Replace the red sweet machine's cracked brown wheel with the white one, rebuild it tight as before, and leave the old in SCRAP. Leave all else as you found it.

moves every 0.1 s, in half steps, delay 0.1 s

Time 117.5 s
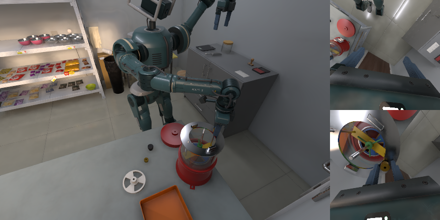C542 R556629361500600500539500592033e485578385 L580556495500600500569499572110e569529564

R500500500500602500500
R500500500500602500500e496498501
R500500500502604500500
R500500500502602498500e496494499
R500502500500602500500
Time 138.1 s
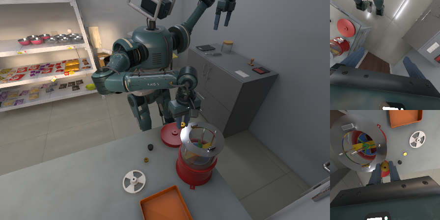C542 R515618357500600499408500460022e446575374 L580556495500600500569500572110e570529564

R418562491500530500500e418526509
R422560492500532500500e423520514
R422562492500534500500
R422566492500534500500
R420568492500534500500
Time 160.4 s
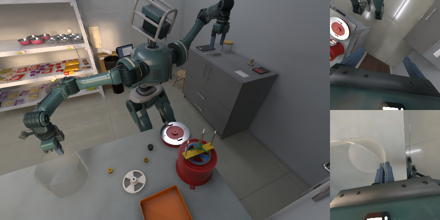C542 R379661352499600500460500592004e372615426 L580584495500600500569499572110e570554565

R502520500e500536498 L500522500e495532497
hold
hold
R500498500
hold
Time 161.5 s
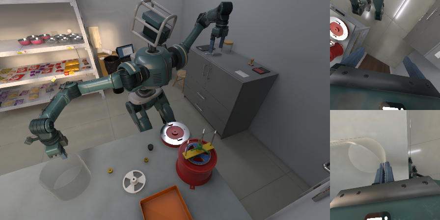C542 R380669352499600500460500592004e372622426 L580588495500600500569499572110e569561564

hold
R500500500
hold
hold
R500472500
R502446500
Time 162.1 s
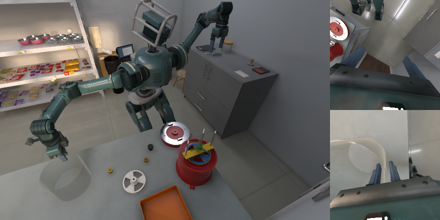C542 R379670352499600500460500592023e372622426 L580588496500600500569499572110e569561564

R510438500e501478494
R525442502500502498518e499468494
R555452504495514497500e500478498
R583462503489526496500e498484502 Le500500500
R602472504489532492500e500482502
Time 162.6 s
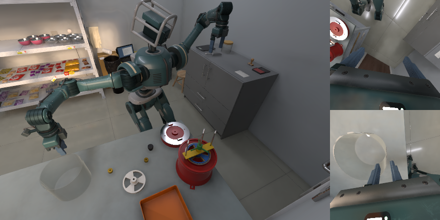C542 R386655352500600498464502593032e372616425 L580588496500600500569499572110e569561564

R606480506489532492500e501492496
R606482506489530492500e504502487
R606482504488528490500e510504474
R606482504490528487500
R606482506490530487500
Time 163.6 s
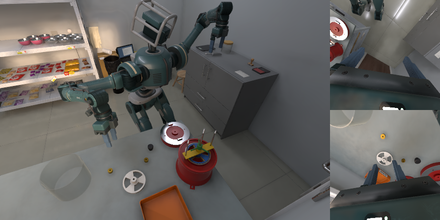C542 R444643355511596474522523595041e379614410 L580588496500600500569499572110e569561564

R608482506491528483500
R606482506491528483500
R604480506491528483500
R604480506493528483500
R604480504493526483500e586494440 Le500500498
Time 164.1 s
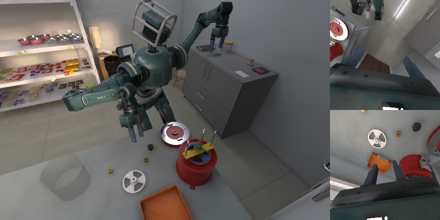C542 R473638357516591463549526583041e396614391 L580588496500600500569499572110e569561564

R606480504493526481500e589486450
R606480506493526481500e594486455
R604482506493526481500e597496461
R606482506493526479500e598494469
R606486506492528477500
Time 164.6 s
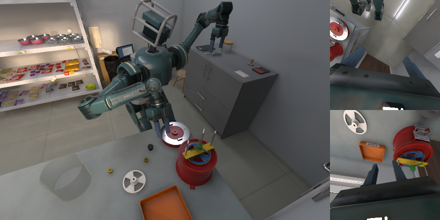C542 R503632359520585452572520566041e422612377 L580588496500600500569499572110e569560564

R608492506492528473500
R604506506494526475500
R596518505494522477500
R574528505495518483500
R545530501498512488500
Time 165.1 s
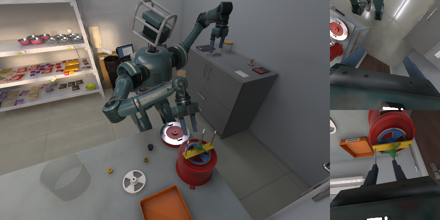C542 R531632360525577441589505545041e449612374 L580588496500600500569499572110e569560564

R520520501499506492500
hold
hold
hold
hold
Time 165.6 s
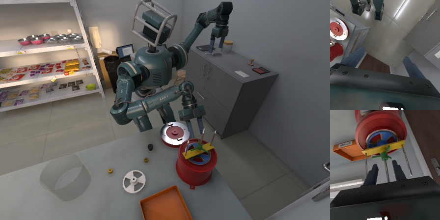C542 R537636361526575439592500539041e454615374 L580588496500600500569499572110e569560564

hold
R506514485
R512530472
R513538468
R512534470
R508526476498498498500
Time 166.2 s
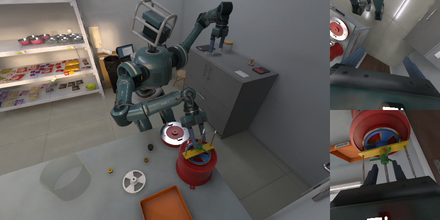C542 R540643355526575439592500540041e454617374 L580588495500600500569499572110e569560564

R506518485e500500500
R503508491500500500500
R502500498
hold
R500500500500500500460
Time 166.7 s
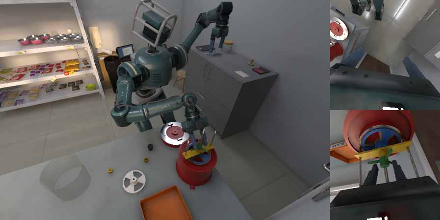C542 R541646352527574439592500540041e454618374 L580588496500600500569499572110e569561564

hold
hold
hold
hold
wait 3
R500476500
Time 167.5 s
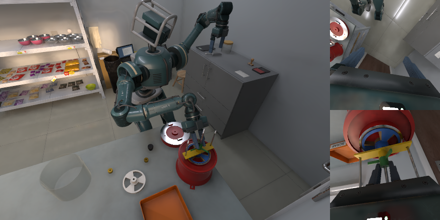C542 R541646352527574439592500540023e454618374 L580588496500600500569499572110e569561564

R502446500
R502418500
R500400500
R500390500
R500390500e520444509
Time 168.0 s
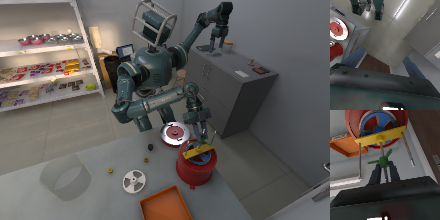C542 R541629352527575439592500540023e456612375 L580588496500600500569499572110e569561564

R500390500e518442511
R498394500e518446513
R490406500e510454513
R480424499e500462510
R465462497
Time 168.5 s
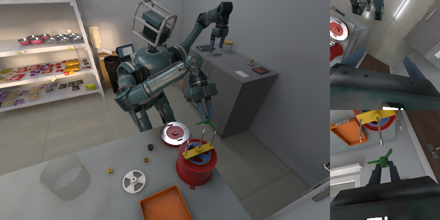C542 R540600352527575439592500540023e461597378 L580588496500600500569499572110e569561564

R448500494
R428532491
R411548489500498500500
R410558492
R418568492
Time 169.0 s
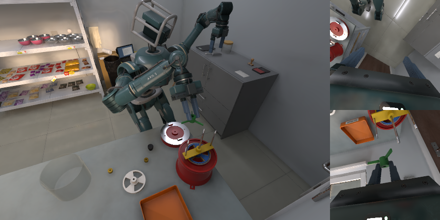C542 R524601350527574439591500541023e446601376 L580588496500600500569500572110e569561564

R440584493
R457598497e425542510
R469604497500498500500e435534514
R473606498e440534515
R475606498502498500500e448530516
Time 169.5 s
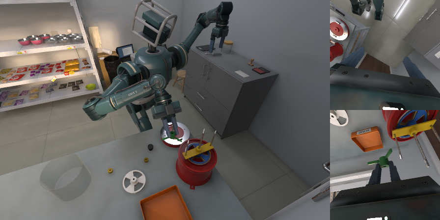C542 R508625349528574439591500542023e423612377 L580588496500600500569500572110e569561564

R475606498
R475606498
R478606499500498500500
R478606499
R475606498
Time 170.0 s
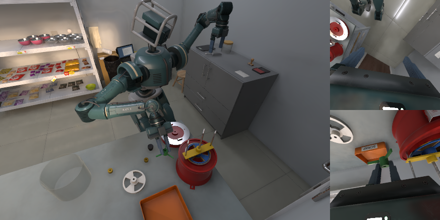C542 R501655348529574439590500543023e411620382 L580588496500600500569499572110e569561564

R477604497
R480600499500498500500
R486584500
R492558499
R496530501
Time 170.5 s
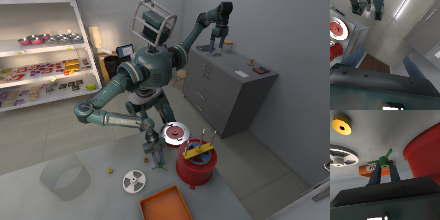C542 R496682348529574440590500544023e407625385 L580588496500600500569499572110e569561564

R500510500
hold
hold
R500512500
R500524500e506502497
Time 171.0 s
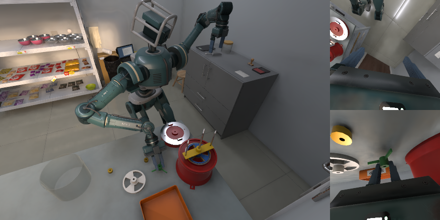C542 R495686348529574440590500544023e407626385 L580588496500600500569499572110e569561564

R500524502e506502497
R500514500500500500515e508500497
Re502502500
hold
hold
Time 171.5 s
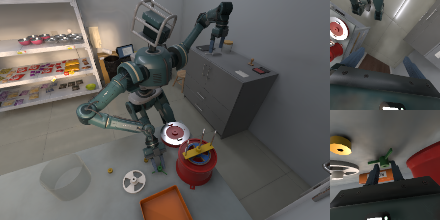C542 R495690348529574440590500544037e408626384 L580588496500600500569499572110e569561564

R500500500
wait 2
R493480517
R487456532500500500505
R497434535
R515420530
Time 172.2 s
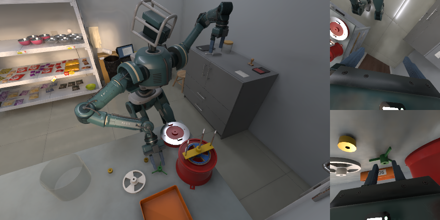C542 R494686351529574440590500544040e406625385 L580588495500600500569499572110e569560564

R536412521500502502500
R550410512
R556410508500502500500e560492470
R557410505e564484470
R559412505500502500500
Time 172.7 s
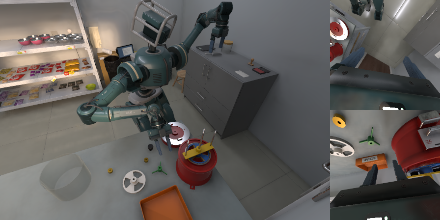C542 R503662357528574440590500543043e414622381 L580588496500600500569499572110e569560564

R562414507
R564416506500502500500
R566420506
R570432507500502500500
R570454507
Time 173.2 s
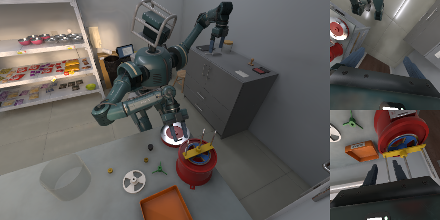C542 R521639359527575439591500541043e436617374 L580588496500600500569499572110e569561564

R562496507498502498500
R549534505498502498500
R535550503500502500500e529514502
R525546502e516512502
R512528502
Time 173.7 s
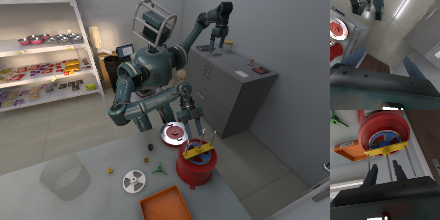C542 R536639360526575439592500539043e452617374 L580588495500600500569499572110e569561564

hold
hold
hold
hold
R504516487
R510532472
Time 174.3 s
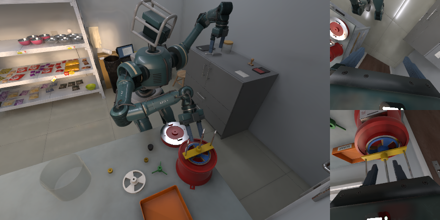C542 R538643361526575439592500539043e453618374 L580588496500600500569499572110e569561564

R513540466
R512538470
R509528478
R506518487
R503508493
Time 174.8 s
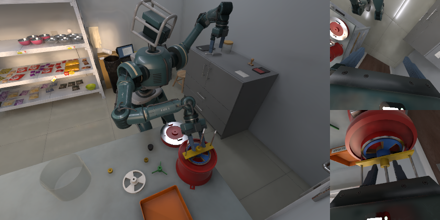C542 R540652353526575439592500539043e453622375 L580588496500600500569499572110e569561564

R502502498
hold
R500500500500500498460
R500500500500500498460
R500500500500500500460
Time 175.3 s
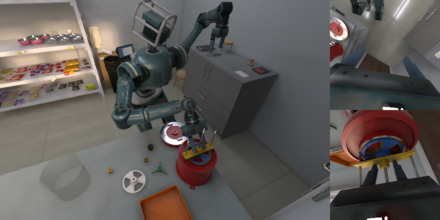C542 R541653352526574439592500539040e453623375 L580588496500600500569499572110e569561564

hold
hold
hold
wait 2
R500476500
R500448500
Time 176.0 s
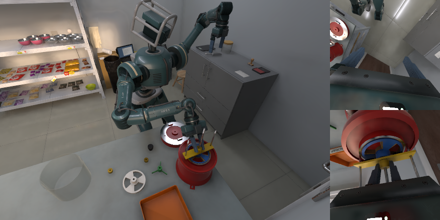C542 R541652352526574439592500539025e453623375 L580588496500600500569499572110e569561564

R500420500e508462499 L500500500
R500404500e512452500 Le500500498
R500396500e517448503
R500392500
R500392500
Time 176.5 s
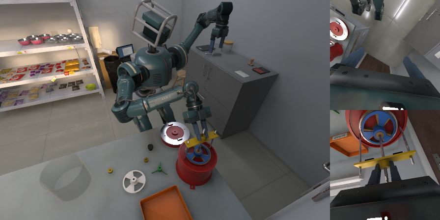C542 R541628352526574439592500539025e456612375 L580588495500600500569499572110e569561564

R500396500
R495410495
R486432488
R465458473
R445480456e448496492
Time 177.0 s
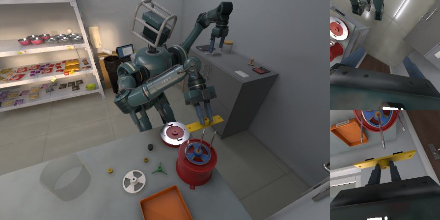C542 R539604350527574439592500540025e460601377 L580588496500600500569499572110e569561564

R428500442500498500500
R421512437
R419524436
R421532437
R426546441
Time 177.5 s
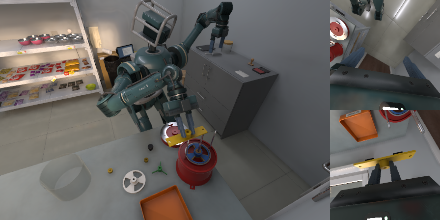C542 R518607334527575439591500540025e442604375 L580588495500600500569499572110e569560564

R431558444
R435564447e427526513
R435568449500498500500
R436568451
R438570451
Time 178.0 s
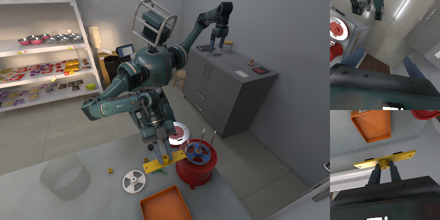C542 R499623319528574439591500541025e423612377 L580588495500600500569500572110e569561564

R438572451
R440570451
R440570451500498500500
R438572451
R438572453
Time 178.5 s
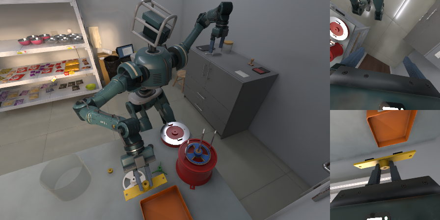C542 R483643305528575440591500542025e410618382 L580588495500600500569499572110e569561564

R438572451
R440570453
R440572453500498498500
R438574453
R440574453
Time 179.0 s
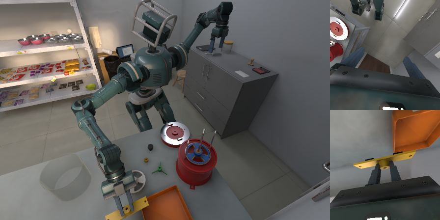C542 R465663291529574440590499543025e405620385 L580588495500600500569499572110e569561564

R445576456
R449576459e523516490
R459562468
R472542478
R484526490
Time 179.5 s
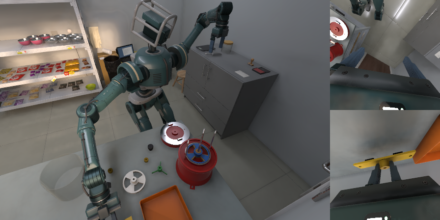C542 R452682281530574440590499543025e410625383 L580588495500600500569499572110e569561564

hold
hold
hold
hold
R502512500500498500500
R502524500
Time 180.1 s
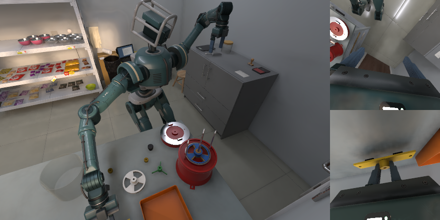C542 R451684280529574440590499543025e411627382 L580588495500600500569499572110e569561564

R500524500500500502500
R500516500500500502515
R500508500500500500500
hold
hold
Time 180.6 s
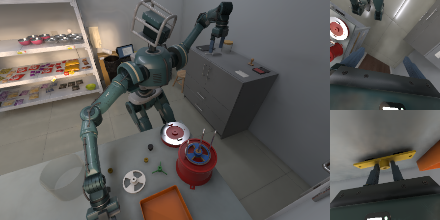C542 R451689280529574440590500544036e413629382 L580588495500600500569499572110e569561564

hold
hold
R493478517
R485454535500500500517
R484426539
R496408537
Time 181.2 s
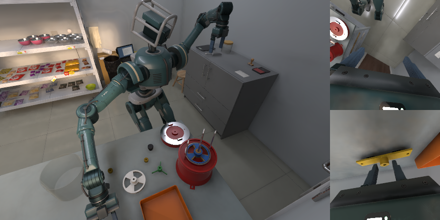C542 R449684283529574440590500544043e407625384 L580588495500600500569499572110e569561564

R518406536
R540410536
R555422542
R563430551500502500500
R567434554
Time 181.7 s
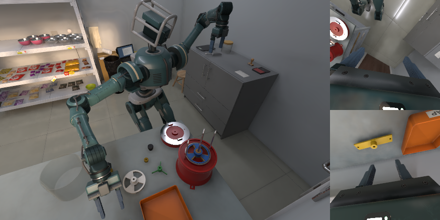C542 R456660294529574440590500544057e398618390 L580588495500600500569499572110e569561564

R569436554
R569436554
R569434554
R567436552
R569436554500500500500
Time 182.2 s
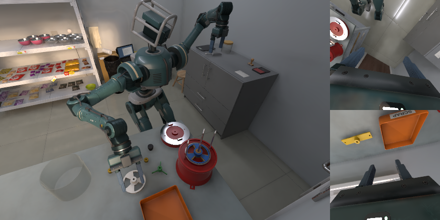C542 R474642310529574439590500543057e401617388 L580588495500600500569499572110e569561564

R569434554e542490473 Le500500500
R567434554
R567434554
R567436554
R569436554
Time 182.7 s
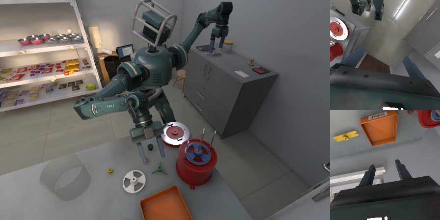C542 R493624325528574439591500542057e414615381 L580588495500600500569499572110e569561564

R567438554500502500500
R572444558
R576454561e581466487
R581468564e582466493
R579482565
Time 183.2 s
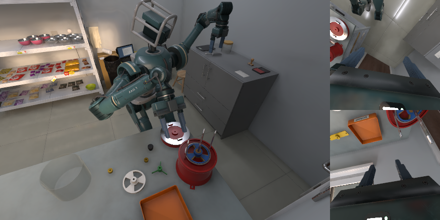C542 R513608341528574439591500541057e435608375 L580588495500600500569499572110e569561564

R574500559500500500500
R563522551
R544556536
R530588522
R521602515e497540496
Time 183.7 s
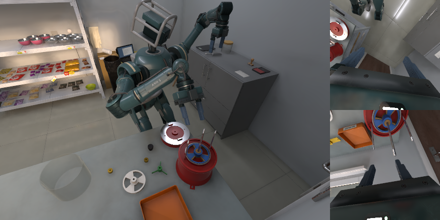C542 R531611356527574439591500541057e452607375 L580588496500600500569499572110e569561564

R517606516500502500500
R516606514
R516604514
R514584512
R509562509
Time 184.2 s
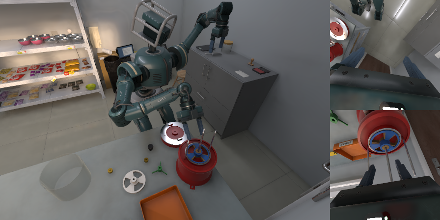C542 R536640360527574438592500540057e452619374 L580588495500600500569499572110e569561564

R505532505
R502510502
R500500500
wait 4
R500498498
hold
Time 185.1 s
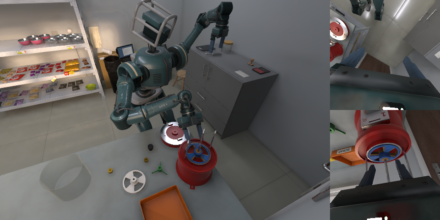C542 R537648361527574438591500540057e452624375 L580588495500600500569499572110e569561564

hold
hold
R506516487
R512532472e498504500
R515540467502500500500e502510502
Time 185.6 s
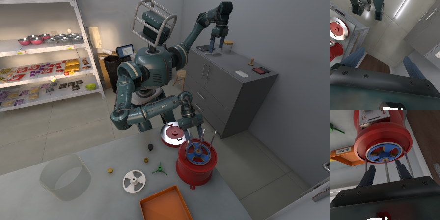C542 R538651359527574438592500540057e452624375 L580588496500600500569499572110e569561564

R513536468e502512502
R510530476
R508518487
R503510493
hold
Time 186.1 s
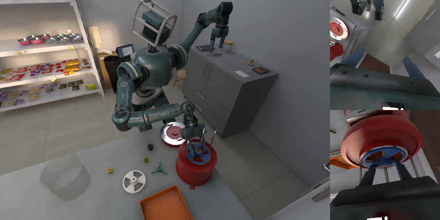C542 R541658352527575439592500540057e453626375 L580588495500600500569499572110e569561564

hold
R500498500500500500460
R500498500500500500460
R500500500500500500460
R500500500500500500460
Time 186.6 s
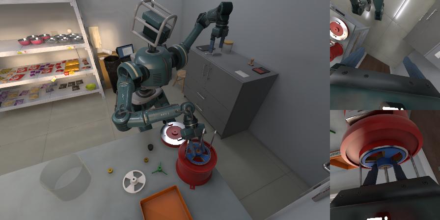C542 R541658352527575439592500540040e453627375 L580588495500600500569499572110e569561564

R500500500500500500490
R500500500500500500490
R500500500500500500490
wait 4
R502474502
R502446502
R500416502
R500398500
